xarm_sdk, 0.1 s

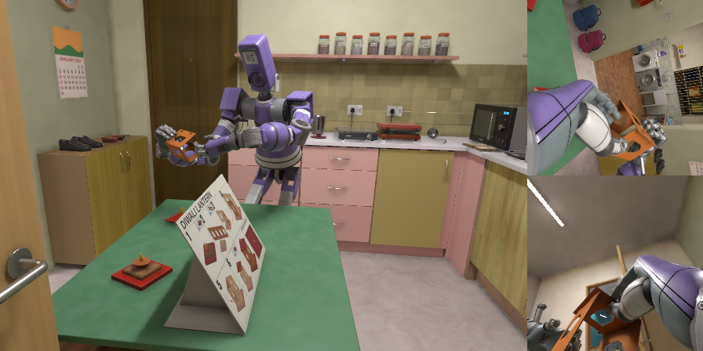R 622 -173 1090, 41 91 0, 45 -20 87, 0, tips 15 39 124, 21 50 125, 5 50 125, -13 48 121. L 648 -16 1080, -40 -91 5, -78 37 51, 33, tips 15 -23 124, 21 -71 125, 4 -71 125, -12 -71 122. Base. Camera 1778 774 1303, -88 -40 -25, -42 91 2
right.set_servo_cartesian([622.2, -173.2, 1090.1, 90.2, -29.4, 155.6])
right.set_gripper_position(0)
right.move_thumb(15.5, 38.7, 123.9)
right.move_index(21.1, 49.5, 124.8)
right.move_middle(4.6, 49.8, 125.2)
right.move_ring(-12.9, 47.7, 121.5)
left.set_servo_cartesian([647.6, -16.2, 1080.3, 84.6, -59.4, -19.1])
left.set_gripper_position(295)
left.move_thumb(14.9, -22.7, 124.1)
left.move_index(21.4, -70.8, 125.5)
left.move_middle(3.6, -71.1, 125.0)
left.move_ring(-12.2, -70.7, 122.1)
base.move(0.0, 0.0, 0.0)

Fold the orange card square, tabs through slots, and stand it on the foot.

right.set_servo_cartesian([622.3, -172.5, 1090.2, 90.3, -29.4, 155.6])
right.move_thumb(18.3, 64.6, 112.0)
right.move_index(19.1, 28.0, 113.1)
right.move_middle(4.6, 48.3, 124.5)
right.move_ring(-12.0, 44.1, 119.6)
left.set_servo_cartesian([647.5, -15.2, 1080.2, 84.6, -59.4, -19.0])
left.set_gripper_position(292)
left.move_thumb(14.9, -23.3, 124.4)
left.move_index(21.4, -70.6, 125.4)
left.move_middle(3.7, -71.1, 124.9)
left.move_ring(-12.2, -70.8, 122.1)
base.move(9.0, -36.2, 1.8)
